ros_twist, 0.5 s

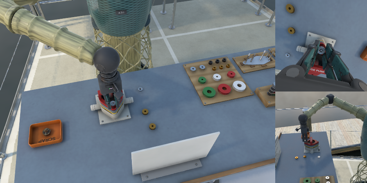R 755 -68 130, 0 -1 -100, 14 -99 1, 19. Base. Camera 1305 -17 879, -62 6 -78, 10 100 0

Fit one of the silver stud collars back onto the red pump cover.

twist: {linear: {x: -0.001, y: 0.000, z: -0.026}, angular: {x: 0.00, y: 0.00, z: 0.00}}
gripper: {position: 0.000}
cmd_vel: {linear: {x: 0.000, y: 0.000}, angular: {z: 0.000}}
